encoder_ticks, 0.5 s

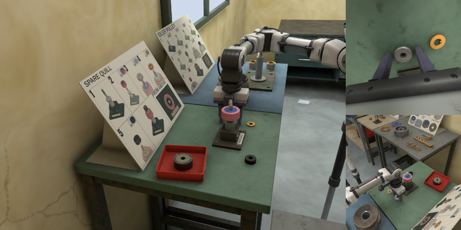R joints 52 90 -85 118 93 -94 -4, 666 49 14, 0 0 -100, -94 35 0, 52. Torso joints 584. Camera 820 976 545, 4 -88 -47, -100 -2 -6
2644,3075,1080,3391,3104,975,2007,52,584

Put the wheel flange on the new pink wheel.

2644,3075,1080,3393,3101,975,2008,27,584
